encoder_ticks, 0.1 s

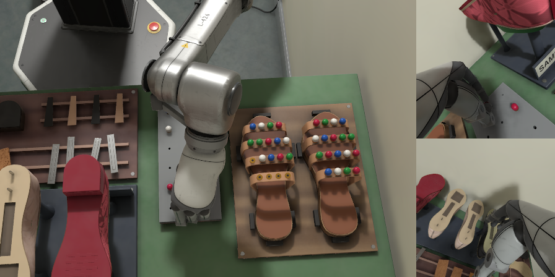R joints 87 30 -58 91 -125 95 -108, 631 56 301, 0 0 -100, 100 0 0, 104, tips 9 -10 133, 25 112 135, 7 113 135, -11 113 131. L joints 17 41 -12 98 35 -63 14, 667 422 23, 7 0 -100, -99 12 -7, 0, tips 18 -40 123, 19 -61 124, 7 -47 74, -11 -44 66. Torso joints 746. Base. Camera 862 483 839, -37 -5 -93, -9 100 -2
3042,2387,1390,3082,627,3129,818,104,9,-10,133,25,112,135,7,113,135,-11,113,131,2241,2517,1910,3161,2448,1328,2206,0,18,-40,123,19,-61,124,7,-47,74,-11,-44,66,746,0,0,2048

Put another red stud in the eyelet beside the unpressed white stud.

3042,2387,1390,3083,627,3129,819,104,9,-10,133,25,112,135,7,113,135,-11,113,131,2228,2542,1930,3189,2474,1312,2204,0,18,-44,121,19,-58,123,7,-48,73,-11,-45,65,746,0,0,2048
